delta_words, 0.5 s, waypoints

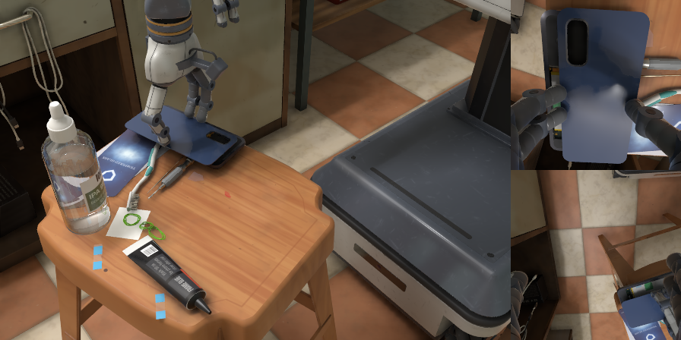R -91 417 860, 0 100 0, 62 0 -78, 126, tips 0 -75 146, 12 74 147, -12 74 147. L -114 522 671, -1 100 -1, -56 -1 -83, 55, tips 0 36 146, 12 -35 147, -12 -35 147. Camera 1053, 0 68 74, 100 0 0

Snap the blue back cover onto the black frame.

R right 0 tipaway 0 L right 7 down 7 away 10 tipaway 0 close 15t500490498i500507499m500507499
